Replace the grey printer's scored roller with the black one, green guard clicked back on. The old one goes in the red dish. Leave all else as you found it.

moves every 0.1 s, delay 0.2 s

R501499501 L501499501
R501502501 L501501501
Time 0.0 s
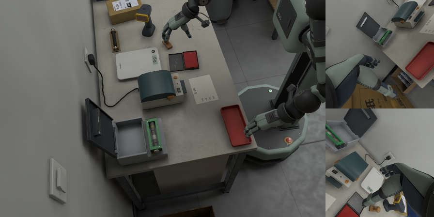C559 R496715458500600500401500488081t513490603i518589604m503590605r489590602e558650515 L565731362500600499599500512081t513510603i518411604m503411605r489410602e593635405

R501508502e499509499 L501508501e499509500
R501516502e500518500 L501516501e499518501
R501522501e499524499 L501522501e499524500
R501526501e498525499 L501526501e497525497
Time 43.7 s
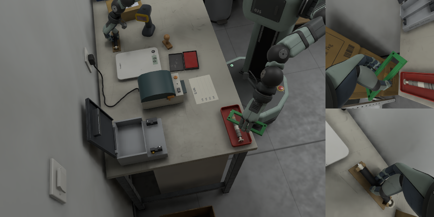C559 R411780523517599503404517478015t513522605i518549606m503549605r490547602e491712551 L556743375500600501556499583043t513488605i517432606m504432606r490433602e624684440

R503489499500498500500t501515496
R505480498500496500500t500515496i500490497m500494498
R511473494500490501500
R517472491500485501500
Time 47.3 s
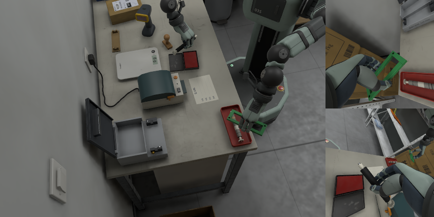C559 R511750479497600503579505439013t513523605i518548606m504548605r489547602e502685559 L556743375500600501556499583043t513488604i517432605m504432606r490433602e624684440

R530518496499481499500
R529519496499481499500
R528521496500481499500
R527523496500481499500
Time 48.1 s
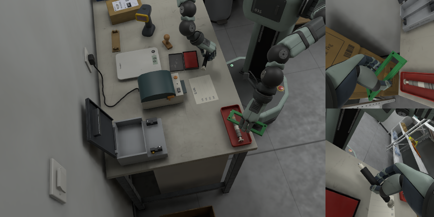C559 R534769475499600501600501491013t513523605i518548606m504548605r489547602e503688538 L556743375500600501556499583043t513488604i517432605m504432606r490433602e624684440

R515526497500485499500
R511521498499489499500
R506511500499494499500
Rt500516495i499491496r500499500
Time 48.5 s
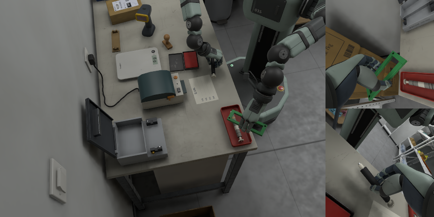C559 R539779473500600501600500509013t513523605i518548606m504548605r489547602e506691527 L556743375500600501556499583043t513488604i517432605m504432606r490433602e624684440

hold
R500499501
hold
hold
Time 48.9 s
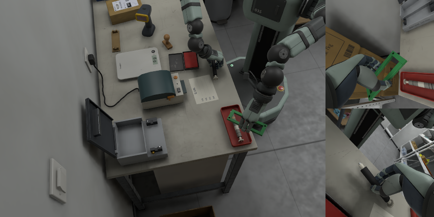C559 R539780473501600500599499511013t513523604i518549605m504548605r489547603e506692526 L556743375500600501556499583043t513488604i517432605m504432606r490433602e624684440

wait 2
R500499501
R499499501
hold
Rr501497499
hold
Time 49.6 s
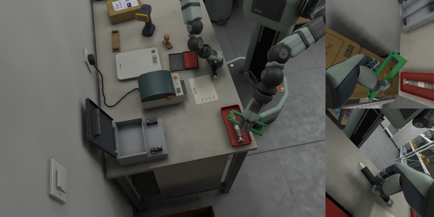C559 R539780474501600500599499511013t513523604i518549605m504548605r489547603e506692526 L556743375500600501556499583043t513488604i517432605m504432606r490433602e624684440

hold
R501501501
R501503502499499501500
R500505502498498500500
R500505501498498500500
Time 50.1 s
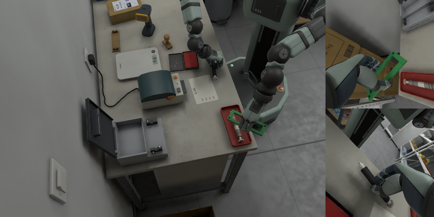C559 R539780474500600500599500512013t513523604i518549605m504548605r490547602e506692526 L556743375500600501556499583043t513488604i517432605m504432606r490433602e624684440

R500505501498499500500
R501505501498499500500
R501505502498498500500
R501504501498498500500
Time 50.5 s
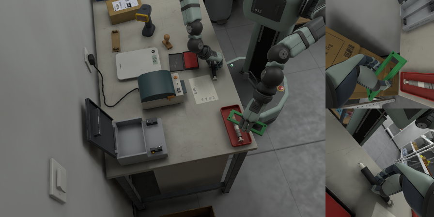C559 R539783474500600497599500514013t513523604i518549605m504548605r490547602e506693525 L556743375500600501556499583043t513488604i517432605m504432606r490433602e624684440

R501499501501501500500m499497499r500499500
hold
Lt501479495r500503500
hold
